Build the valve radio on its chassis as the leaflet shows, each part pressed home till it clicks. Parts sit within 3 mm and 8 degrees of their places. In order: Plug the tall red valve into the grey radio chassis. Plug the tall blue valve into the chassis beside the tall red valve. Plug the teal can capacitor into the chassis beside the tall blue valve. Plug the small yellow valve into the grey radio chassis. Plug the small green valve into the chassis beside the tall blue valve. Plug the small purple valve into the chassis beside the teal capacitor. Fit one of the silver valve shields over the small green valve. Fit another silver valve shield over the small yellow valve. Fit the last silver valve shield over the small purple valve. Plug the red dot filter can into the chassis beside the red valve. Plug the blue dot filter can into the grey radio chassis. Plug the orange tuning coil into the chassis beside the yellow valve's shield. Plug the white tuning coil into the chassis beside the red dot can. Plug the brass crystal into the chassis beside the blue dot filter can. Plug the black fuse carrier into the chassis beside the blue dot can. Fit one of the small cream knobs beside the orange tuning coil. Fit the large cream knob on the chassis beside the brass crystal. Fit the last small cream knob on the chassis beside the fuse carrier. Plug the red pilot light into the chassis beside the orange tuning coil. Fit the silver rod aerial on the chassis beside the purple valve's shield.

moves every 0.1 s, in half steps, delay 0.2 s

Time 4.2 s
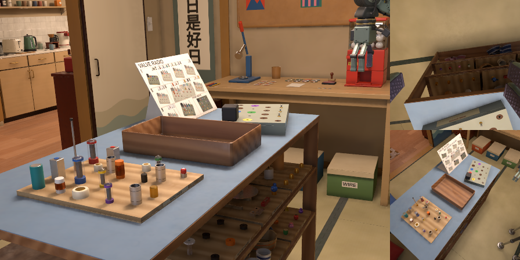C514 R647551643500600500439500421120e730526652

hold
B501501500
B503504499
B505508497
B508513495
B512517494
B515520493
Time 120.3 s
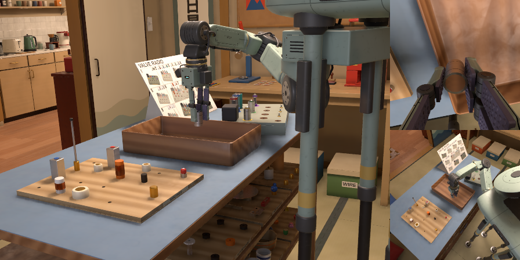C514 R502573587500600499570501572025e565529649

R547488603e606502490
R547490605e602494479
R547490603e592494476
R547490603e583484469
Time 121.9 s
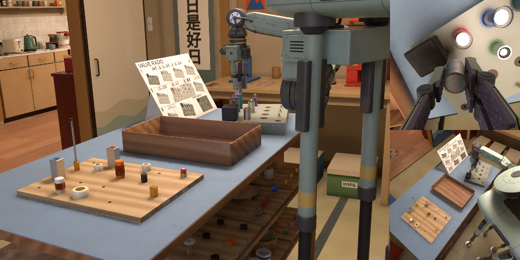C514 R542564675500600499570501572025e620525637

R543500603
R543502603
R543506605
R541516600
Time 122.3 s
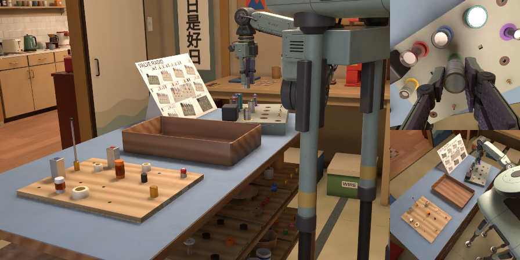C514 R552564698500600499570501572025e616527639

R536524592
R522532561
R506536527
R499524508
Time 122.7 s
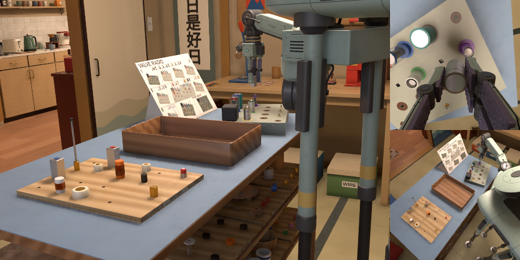C514 R561566719500600499570501572025e606529645

R498510502
hold
hold
hold
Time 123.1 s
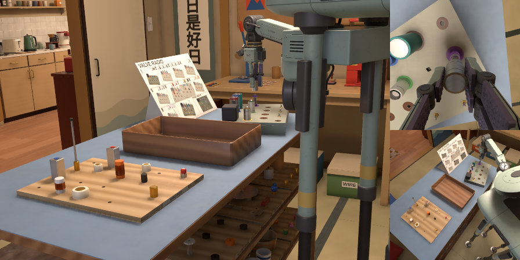C514 R562571722500600500570500572025e605531646

hold
R500506500
R500512500
R500516500
R500518500
R500522500
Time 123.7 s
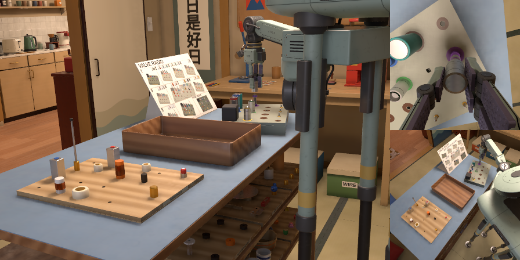C514 R562573722500600500570500572025e606532646

R500526500
R500534500
R500540500
R500540500
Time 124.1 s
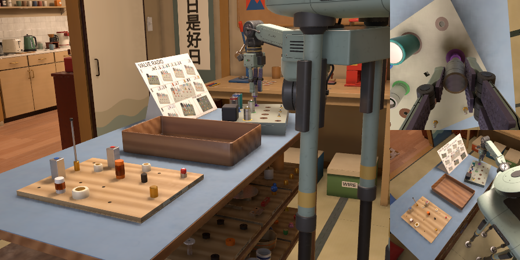C514 R562577722500600500570500572025e607534646

R500538500
R500532500
R500526500
R500514500
